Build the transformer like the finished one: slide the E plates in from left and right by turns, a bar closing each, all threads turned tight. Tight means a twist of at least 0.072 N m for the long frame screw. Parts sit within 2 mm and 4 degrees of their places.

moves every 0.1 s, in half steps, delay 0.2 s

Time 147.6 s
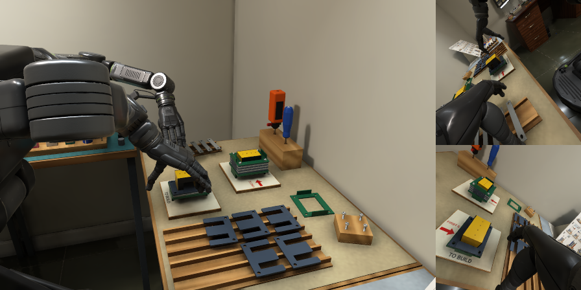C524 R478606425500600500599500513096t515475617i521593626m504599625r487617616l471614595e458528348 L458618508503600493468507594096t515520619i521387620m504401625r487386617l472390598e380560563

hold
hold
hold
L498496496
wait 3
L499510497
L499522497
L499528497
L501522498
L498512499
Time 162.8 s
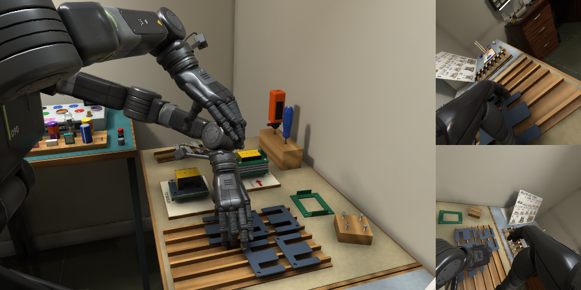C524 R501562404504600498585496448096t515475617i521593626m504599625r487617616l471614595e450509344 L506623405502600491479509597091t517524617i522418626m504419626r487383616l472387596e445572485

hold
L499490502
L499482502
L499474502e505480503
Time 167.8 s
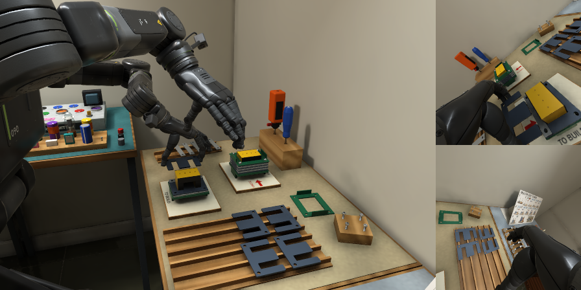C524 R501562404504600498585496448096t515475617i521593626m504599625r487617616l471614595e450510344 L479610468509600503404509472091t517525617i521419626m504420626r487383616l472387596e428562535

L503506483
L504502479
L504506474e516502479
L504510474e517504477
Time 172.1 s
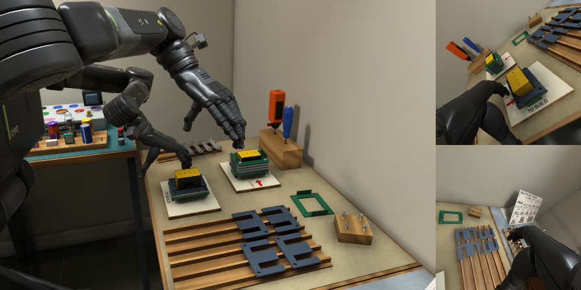C524 R501562404504600498585496448096t515475617i521593626m504599625r487617616l471614595e450510344 L465615458500600500405500470096t517525617i521407625m504402625r487383616l472387596e431568529

L498480518500512500500
L498480529498522499500
L496482540499532497500m500499500e452468565
L496480547499540497500
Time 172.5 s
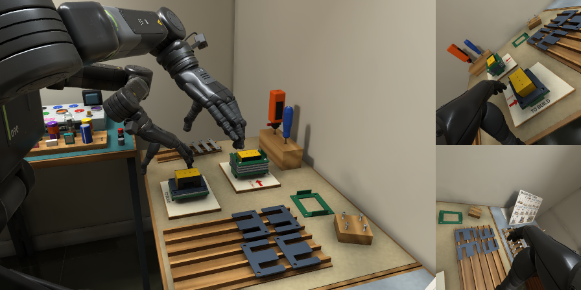C524 R501562404504600498585496448096t515475617i521593626m504599625r487617616l471614595e450510344 L465612460500600500404500473096t515520619i521387621m504387621r487386618l472389598e430566532

L497480550501542498500
L498484548501542498500
L498488548499540497500
L498492548499542497500
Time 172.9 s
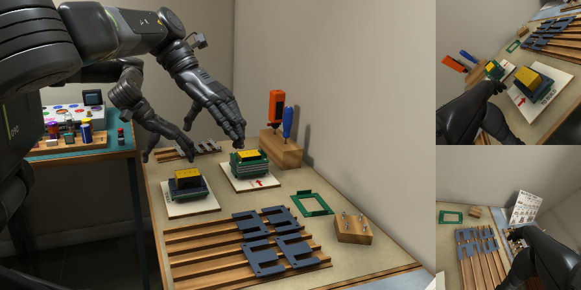C524 R501562404504600498585496448096t515475617i521593626m504599625r487617616l471614595e450510344 L465609468501600500400501497096t515520619i521387620m504386621r487386618l472389598e419560545

L500494549499542497500
L500496549499540497500
L498498548498540499500
L496498547499542497500
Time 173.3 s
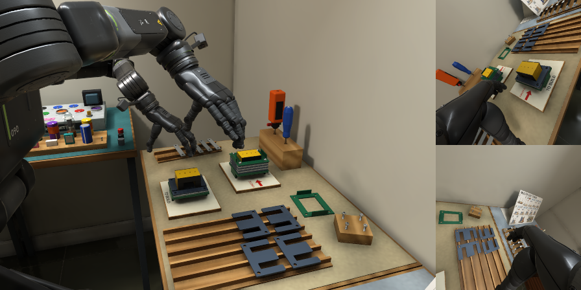C524 R501562405504600498585496448096t515475617i521593626m504599625r487617616l471614595e450510344 L465607478503600500403503526096t515520619i521387620m504386621r487386618l472389598e404556555

L498498548499542497500
L498498548499542497500
L500500549499542497500
L498502548499542497500
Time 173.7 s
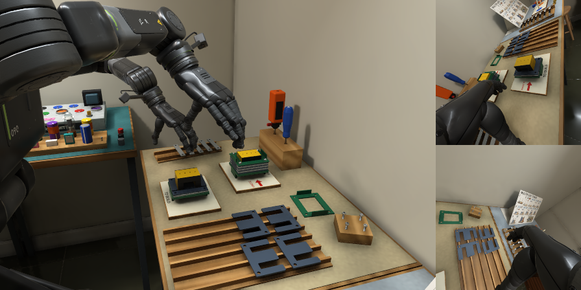C524 R501562405504600498585496448096t515475617i521593626m504599625r487617616l471614595e450510344 L465607488503600498414504551096t515520619i521387620m504386621r487386618l472389598e392553561

L498508548499542497500
L499516547499542497500
L499526547499542497500
L498532548498542499500
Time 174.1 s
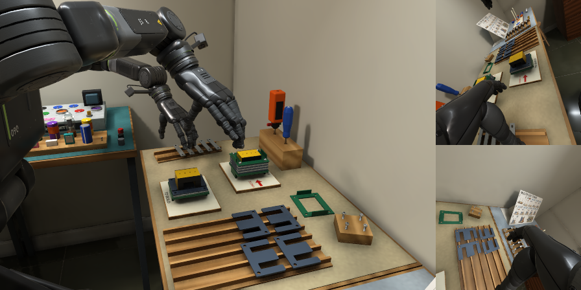C524 R501562405504600498585496448096t515475617i521593626m504599625r487617616l471614595e450510344 L465608498504600496432506573096t515520619i521387620m504386621r487386618l472389598e385552563

L497534546498542499500e512510496
L497532538501536498500e515510495
L498526529501530498500e514504497
L497514517500518500500e511504497
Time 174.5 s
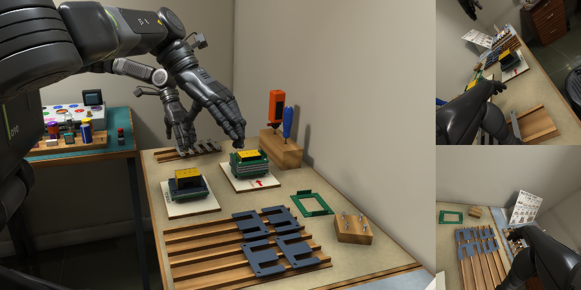C524 R501562405504600498585496448096t515475617i521593626m504599625r487617616l471614595e450510344 L465614507503600493455507589096t515520619i521387620m504386621r487386618l472389598e385554562

L499502506e506502499
hold
hold
hold
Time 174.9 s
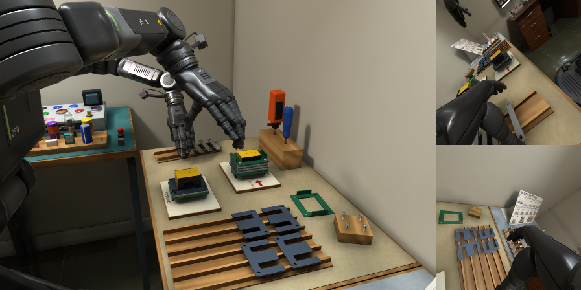C524 R501562405504600498585496448096t515475617i521593626m504599625r487617616l471614595e450510344 L465618512503600493468508594096t515520619i521387620m504386621r487386618l472389598e387555562

Lm500513504
hold
Lm500512503
hold
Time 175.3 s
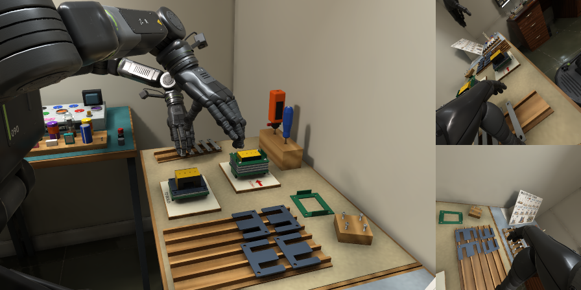C524 R501562405504600498585496448096t515475617i521593626m504599625r487617616l471614595e450510344 L465618511503600493468508594096t515520619i521387620m504393624r487386618l472389598e387555562

hold
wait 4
L500510500501500498500
L500522500
L501528498
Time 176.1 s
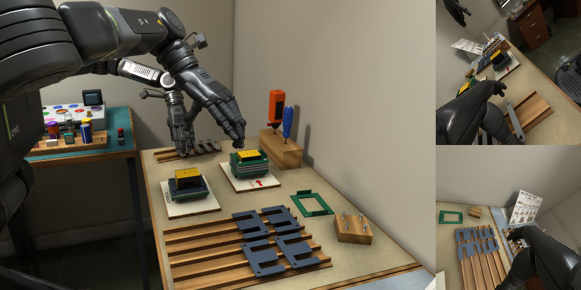C524 R501562405504600498585496448096t515475617i521593626m504599625r487617616l471614595e450510344 L465618511503600493468508594096t515520619i521387620m504401625r487386618l472389598e387555562

L499522497
L499512497
hold
hold
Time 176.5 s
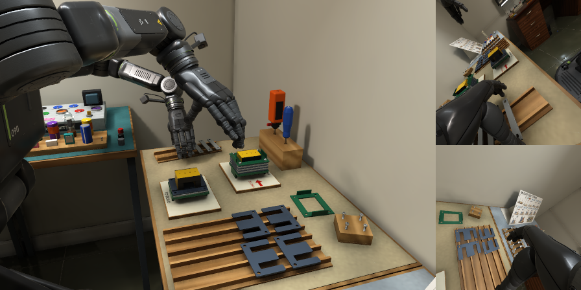C524 R501562405504600498585496448096t515475617i521593626m504599625r487617616l471614595e450510344 L465623512503600493468507594096t515520619i521387620m504401625r487386618l472389598e388556561

hold
Lm500507500
hold
Lm499507500
Lm500507500
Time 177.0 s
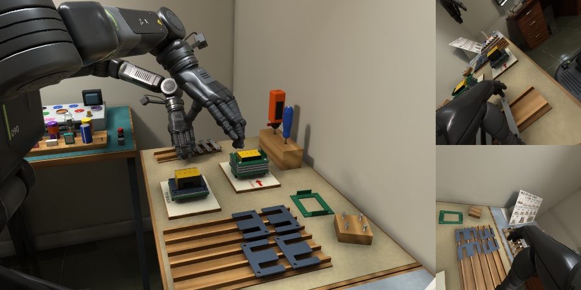C524 R501562405504600498585496448096t515475617i521593626m504599625r487617616l471614595e450510344 L465624512503600493468507594096t515520619i521387620m504402625r487386618l472389598e388556561

Lm500507500
Lm500506500
Lm500507499
Lm500507499
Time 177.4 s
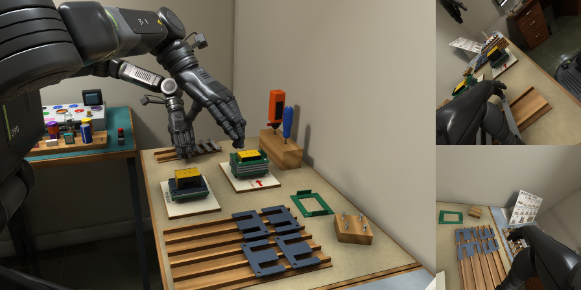C524 R501562405504600498585496448096t515475617i521593626m504599625r487617616l471614595e450510344 L465624512503600493468507594096t515520619i521387620m504411625r487386618l472389598e388556561

hold
Lt499498501
Lt499497501m500504500
hold
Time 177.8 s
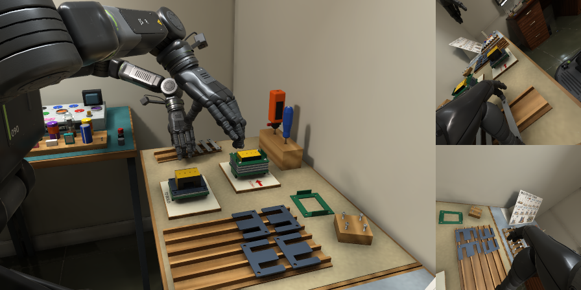C524 R501562405504600498585496448096t515475617i521593626m504599625r487617616l471614595e450510344 L465624512503600493468507594096t516522618i521387620m504414625r487386618l472389598e388556561

hold
R499478497 L498490499
R499462497 L499480497
R498466499 L501466487500494500500
R497486498 L505454473500486500500
L512438451500474500500
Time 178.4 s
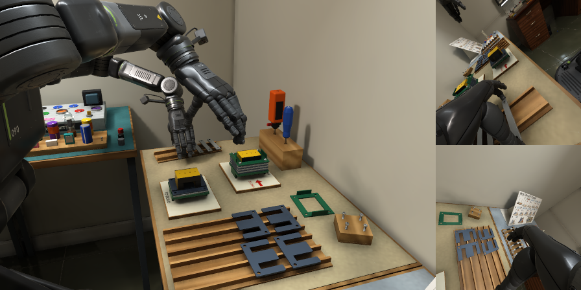C524 R501559405504600498585496448096t515475617i521593626m504599625r487617616l471614595e449509344 L465622512503600493468507594096t515521619i521387620m504414625r487386618l472389598e388556562

L519428436500466500500
R498498496 L521426426500460500500
L520434423500458500500
L520448423500456500500e538480488
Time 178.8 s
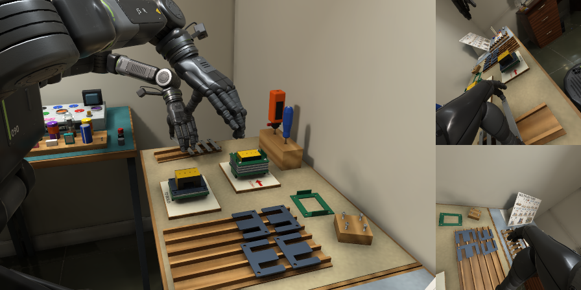C524 R501557405504600498585496448096t515475617i521593626m504599625r487617616l471614595e449508344 L468612504504600494454507588096t515521619i521387620m504414625r487386618l472389598e388553562

L519464425500456500500e543480487
L520480423500456500500
L520492423500456500500
L522498424500456500500
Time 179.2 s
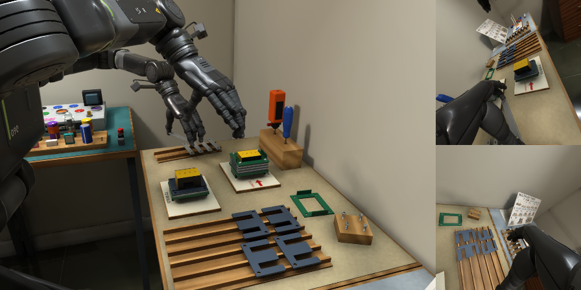C524 R501557405504600498585496448096t515475617i521593626m504599625r487617616l471614595e449508344 L472602490506600496431507572096t515521619i521387620m504414625r487386618l472389598e395549560

L522498424498456499500
L522498424498456499500
L520496423498456499500
L521496426500458500500
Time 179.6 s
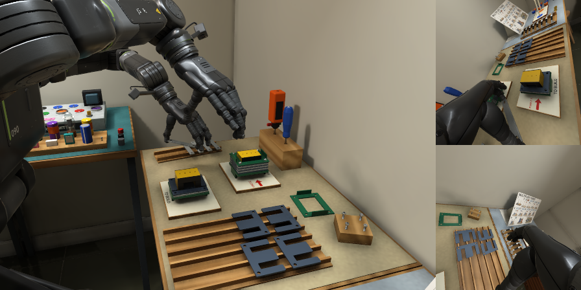C524 R501557405504600498585496448096t515475617i521593626m504599625r487617616l471614595e449508345 L476601475507600498413507549096t515521619i521387620m504414625r487386618l472389598e408550554

L522500424500458500500e587510418
R498498499 L522506424501456498500e584510411
L519510425501456498500e577512407
L518516426500458500500e570516400
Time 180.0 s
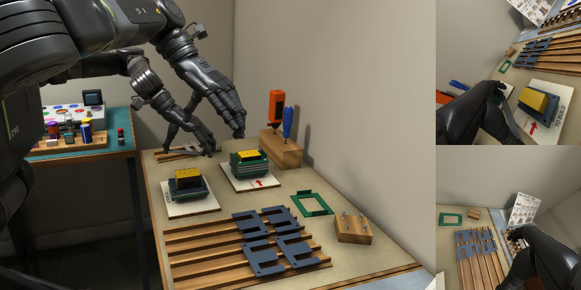C524 R501557404504600498585496448096t515475617i521593626m504599625r487617616l471614595e449508344 L481601460507600500403507522096t515521619i521387620m504414625r487386618l472389598e425553540

L520516427500458500500
L518514438500464500500
L514510452500472500500
L507506474500484500500
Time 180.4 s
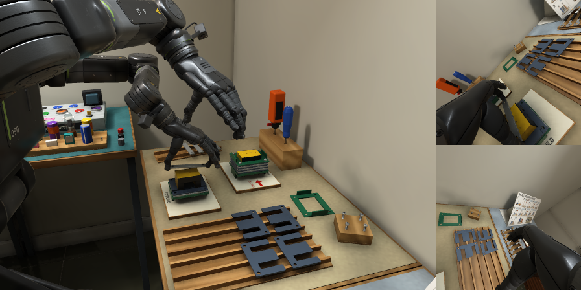C524 R501557404504600498585496448096t515475617i521593626m504599625r487617616l471614595e449508345 L485604446507600502401507493096t515521619i521387620m504414625r487386618l472389598e439555521

L500502488
L498498499
hold
hold
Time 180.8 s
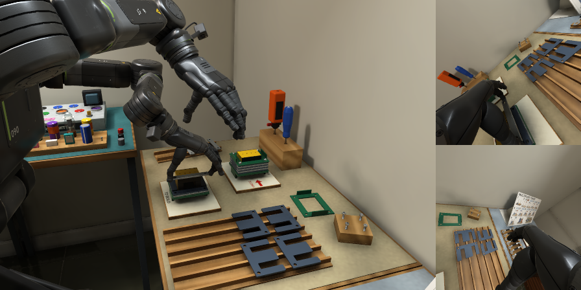C524 R501557404504600498585496448096t515475617i521593626m504599625r487617616l471614595e449508344 L487606439507600503402507479096t515521619i521387620m504414625r487386618l472389598e443558511

hold
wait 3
L497522501503500499500
L496546500506500501500
L494558501508500503500e500524486
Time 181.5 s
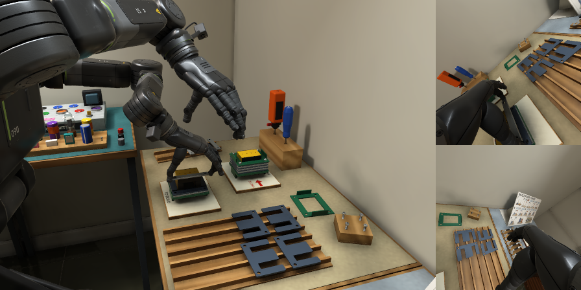C524 R501557404504600498585496448096t515475617i521593626m504599625r487617616l471614595e449508344 L487606439507600503402507480096t515521619i521387620m504414625r487386618l472389598e443558511

L496548502e498518492
L497528505
L495512504
hold
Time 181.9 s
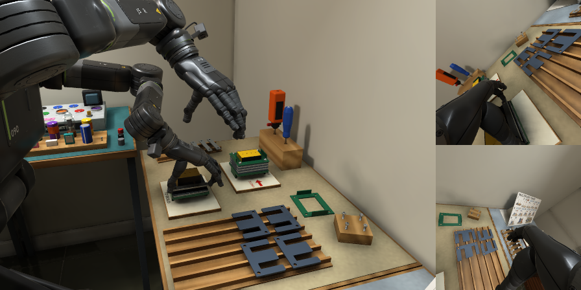C524 R501557404504600498585496448096t515475617i521593626m504599625r487617616l471614595e449508344 L487615439506600507402507480096t515521619i521387620m504414625r487386618l472389598e443561509

hold
L499498502
hold
hold
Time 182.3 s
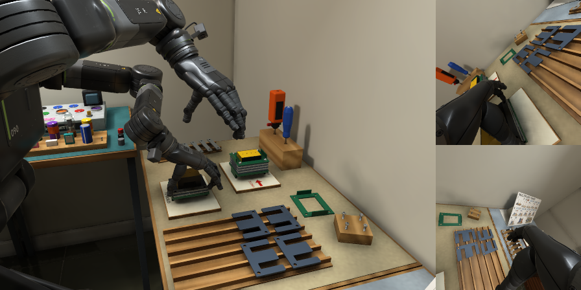C524 R501557404504600498585496448096t515475617i521593626m504599625r487617616l471614595e449508344 L487617440506600507402507480096t515520619i521387620m504414625r487386618l472389598e443562509

hold
hold
L498498503
hold
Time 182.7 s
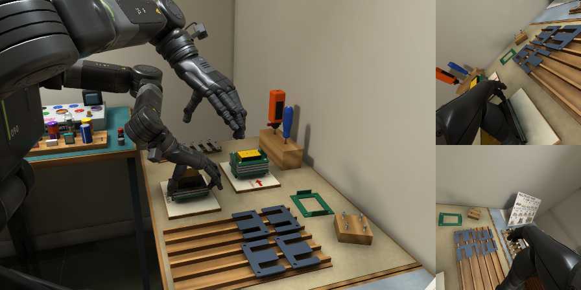C524 R501557404504600498585496448096t515475617i521593626m504599625r487617616l471614595e449508344 L487617440506600507402507480096t516521619i521387620m504414625r487386618l472389598e443562509

hold
hold
Lt500499500m500493500
Lt500499500
Lt500500501m500493500
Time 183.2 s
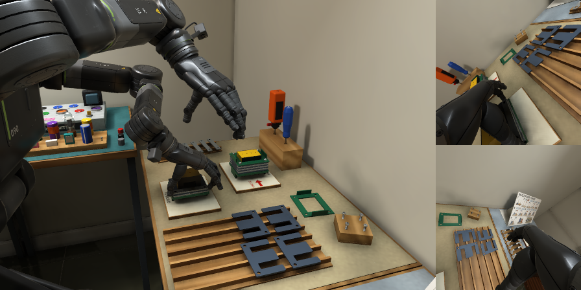C524 R501557404504600498585496448096t515475617i521593626m504599625r487617616l471614595e449508344 L487617440506600507402507480096t516521619i521387620m504414625r487386618l472389598e443562509

Lt499500500m500493500
Lm500494500
Lt500499500m500496500
Lm500499500
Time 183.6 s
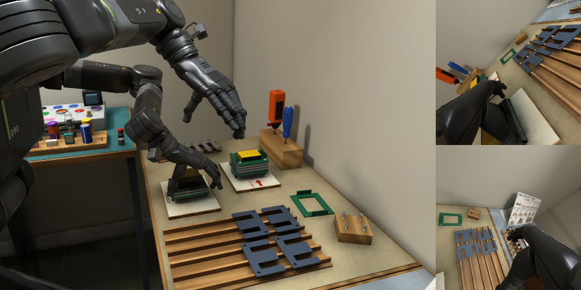C524 R501557404504600498585496448096t515475617i521593626m504599625r487617616l471614595e449508344 L487617440506600507402507480096t516521619i521387620m504404626r487386618l472389598e443562509

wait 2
L494498501496498500500
L492496502490496496500
L489496503
L488498500
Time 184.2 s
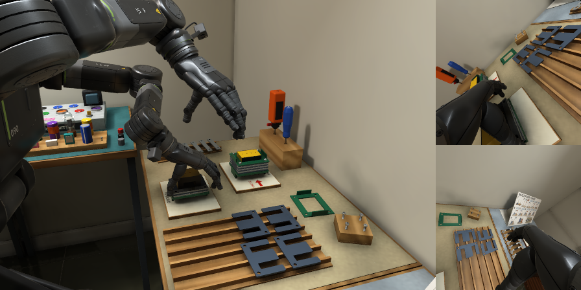C524 R501557404504600498585496448096t515475617i521593626m504599625r487617616l471614595e449508344 L486617440506600505402507479096t516520619i521387620m504402626r487386618l472389598e443563510

L489498498
L490498496
L494498499
hold
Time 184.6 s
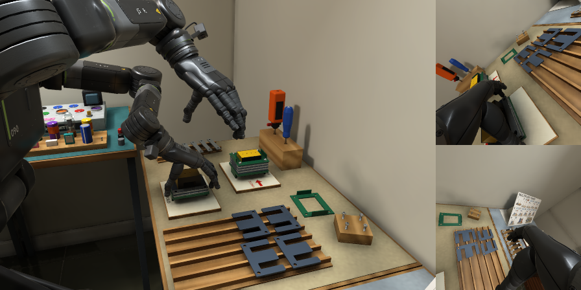C524 R501557404504600498585496448096t515475617i521593626m504599625r487617616l471614595e449508344 L485617440507600503403508478096t516520619i521387620m504402626r487386618l472389598e442564511

L502498501
L505498503
L505498503
L502498504
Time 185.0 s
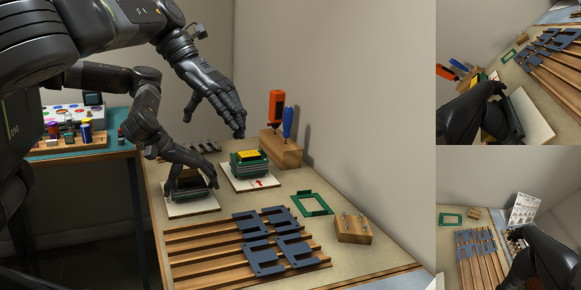C524 R501557404504600498585496448096t515475617i521593626m504599625r487617616l471614595e449508344 L485617440507600503403508478096t516520619i521387620m504402626r487386618l472389598e442564511

hold
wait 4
L500498500
hold
L496498500
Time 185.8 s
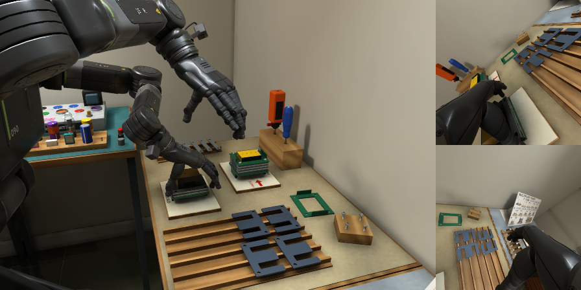C524 R501557404504600498585496448096t515475617i521593626m504599625r487617616l471614595e449508344 L486617440507600503403508478096t516520619i521387620m504402626r487386618l472389598e442564511

L491498499
L489498498
L492498497
hold
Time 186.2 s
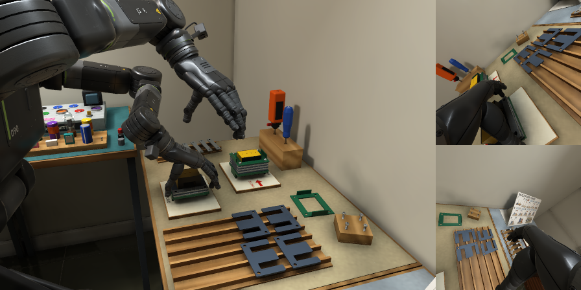C524 R501557404504600498585496448096t515475617i521593626m504599625r487617616l471614595e449508344 L485617440507600503403508478096t516520619i521387620m504402626r487386618l472389598e442564511

hold
L501498503
L505498503
L505498503
hold
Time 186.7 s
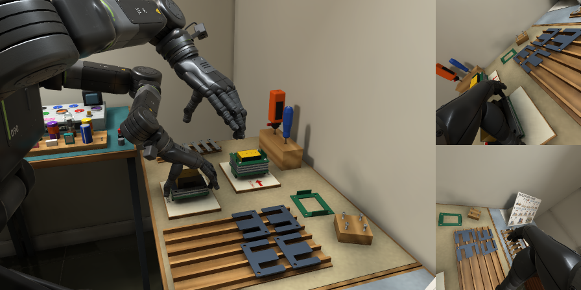C524 R501557404504600498585496448096t515475617i521593626m504599625r487617616l471614595e449508344 L485617440507600503403508478096t516520619i521387620m504402626r487386618l472389598e442564511

L499496502
hold
hold
hold
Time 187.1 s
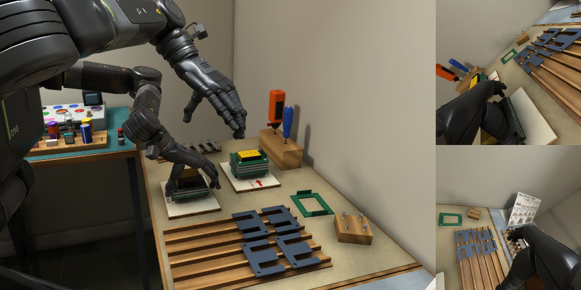C524 R501557404504600498585496448096t515475617i521593626m504599625r487617616l471614595e449508344 L485617440507600503403508478096t516520619i521387620m504402626r487386618l472389598e442564511

hold
L501498503
hold
L497498501
L491498499
L489498498
L491498499
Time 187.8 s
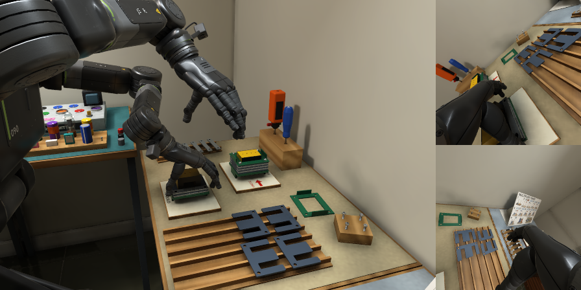C524 R501557404504600498585496448096t515475617i521593626m504599625r487617616l471614595e449508344 L486617440507600503403508478096t516520619i521387620m504402626r487386618l472389598e442564511

L494498499
hold
L502498501
L507498504
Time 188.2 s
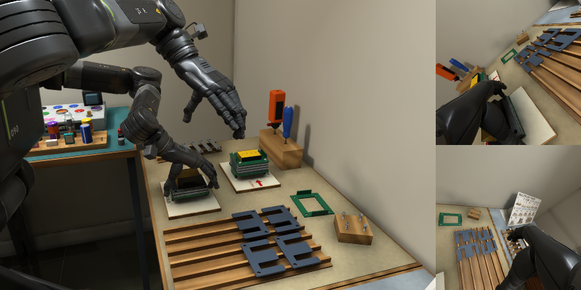C524 R501557404504600498585496448096t515475617i521593626m504599625r487617616l471614595e449508344 L484617440507600503403508478096t516520619i521387620m504402626r487386618l472389598e442564511

L507498504
hold
hold
hold
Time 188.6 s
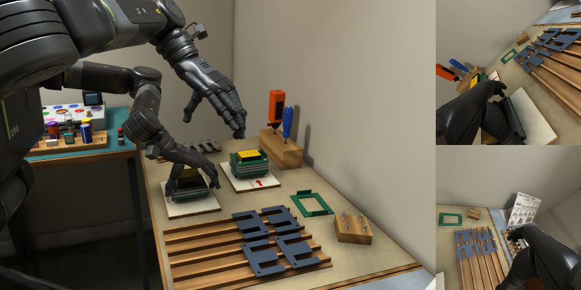C524 R501557404504600498585496448096t515475617i521593626m504599625r487617616l471614595e449508344 L485617440507600503403508478096t516520619i521387620m504402626r487386618l472389598e442564511

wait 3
R508490491498510499500t500507503i500518495m500513497r500496503l500496503 L497490501e502490504
R519480481498520499500t500503501i500523493m500518495r500500499l501500500 L498482503499502502500e501484506
R532474471498530499500i500519493m500515495r500501499l500501499 L496472510500506500500e498480518
R541474464498536499500l500502498 L494466520498512499500e491478532
R544482459498538499500 L491468541500522500500
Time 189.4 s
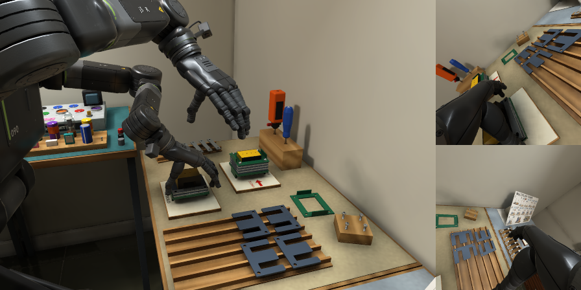C524 R503556402504600497582495443096t515479619i521608622m504610623r487615617l472612597e449507345 L485616440507600503403507478096t516520619i521387620m504402626r487386618l472389598e442563512

R544490459497538498500 L488474561500532500500
R543504461497538498500e514508527 L487478574500540500500
R542522463497538498500l499503497e516516527 L484480578498542499500
R535554467499532497500e522528521 L484478578500542500500
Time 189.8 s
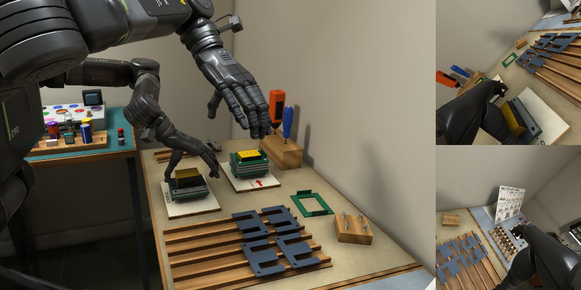C524 R512552395503600496565495425096t515478618i521616618m504616620r487617616l472611598e450507350 L484610447507600502401507492096t516520619i521387620m504402626r487386618l472389598e438558522

R526586474499524497500e526544511 L484480578500542500500
R519608481498516499500e525552506 L485478576500542500500
R513614487498512499500e525558506 L485480576500542500500
R508614491498510499500e522558507 L487480570500540500500
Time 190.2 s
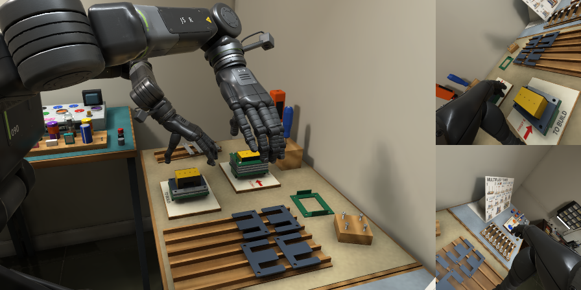C524 R519562388503600494547493412096t516478618i521616618m504616620r487617616l472611597e454512353 L482606462507600500402507520096t516520619i521387620m504402626r487386618l472389598e424553541

R506614490498508499500e522560509 L489484559500534500500
R508612491500508500500e519558512 L492486535500520500500
R509612489501508498500e518560513 L496492514500508500500
R509612489501508498500e517564518
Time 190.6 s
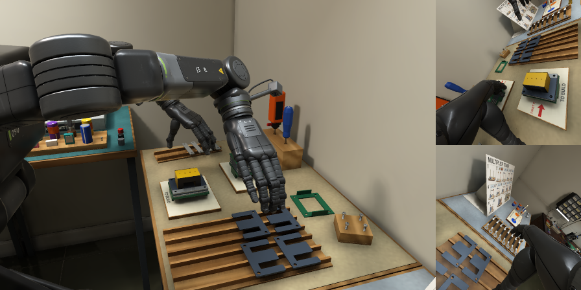C524 R522585386503600492540492409096t515478618i521616618m504616620r487617616l472611597e459524355 L479603476507600497411507545096t516520619i521387620m504402626r487386618l472389598e409549553

R507612488500508500500e513562520
R505596492500508500500
R504574493
R502542497
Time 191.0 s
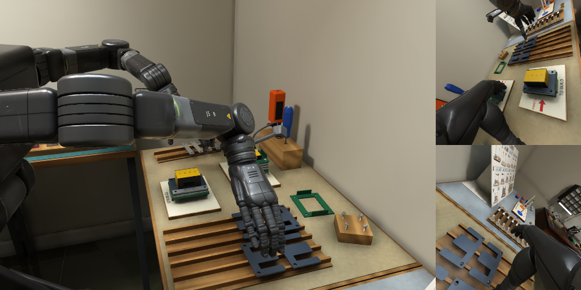C524 R524608384502600492535492407096t515478618i521616618m504616620r487617616l472611597e462536358 L479603478507600497413507548096t516520619i521387620m504402626r487386618l472389598e407548554

hold
hold
hold
R498496499500502500500
